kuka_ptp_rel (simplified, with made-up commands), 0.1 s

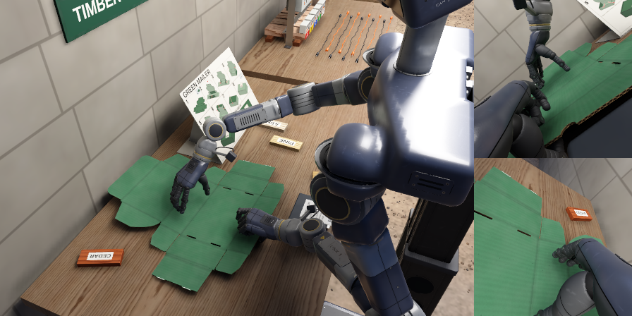R joints 22 58 -84 62 83 -49 -39, 541 5 896, -3 3 -100, 34 94 2, 94, tips 15 -6 124, 21 103 125, 5 102 126, -13 103 122, -28 101 104. L joints -17 -28 -27 99 -90 -37 90, 352 27 870, 53 -5 -85, -84 8 -53, 26, tips 16 -19 106, 16 -76 108, 6 -44 74, -10 -40 66, -21 -39 60. Torso joints 685. Base. Camera 50 733 1767, 33 -70 -63, -91 -42 -1

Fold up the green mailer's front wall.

R: PTP_REL {A1 2.77, A2 -1.02, A3 -1.33, A4 3.39, A5 0.20, A6 -0.83, A7 0.60}
R: GRIP(96.0)
L: PTP_REL {A1 0.01, A2 0.08, A3 0.05, A4 -0.13, A5 0.02, A6 0.06, A7 0.05}
L: GRIP(26.7)
